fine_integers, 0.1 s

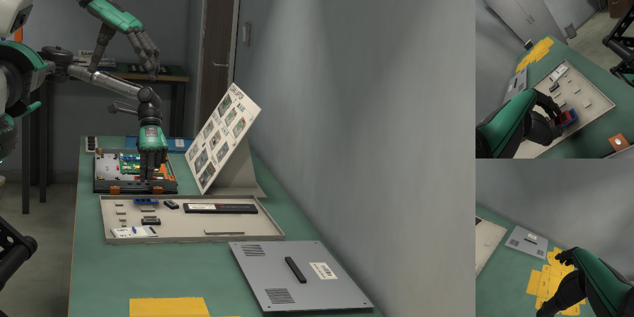R 438 -195 444, 0 0 -100, 100 0 0, 96, tips 15 -12 123, 21 106 124, 4 106 125, -13 107 122, -28 104 102. L 400 293 78, 2 -5 -100, -29 96 -5, 17, tips 15 -31 124, 24 -63 126, 6 -64 125, -10 -43 56, -22 -41 51. Base. Camera 729 -1482 658, -4 96 -27, 99 7 8
43762,-19520,44386,22206,22217,-13,9600,1495,-1203,12307,2111,10564,12424,395,10632,12533,-1254,10667,12163,-2815,10435,10223,39965,29312,7832,-4614,30935,-742,1722,1511,-3097,12437,2429,-6255,12586,614,-6383,12500,-1047,-4271,5586,-2197,-4143,5076,0,0,0

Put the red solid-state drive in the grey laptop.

43787,-19541,44375,22205,22211,-18,9600,1492,-1200,12307,2112,10562,12425,393,10631,12533,-1256,10666,12164,-2816,10434,10224,37782,35982,7698,-4347,31000,-611,250,1601,-4548,11983,2289,-5411,12346,554,-5730,12209,-1069,-4296,5554,-2125,-4058,5127,0,7,1
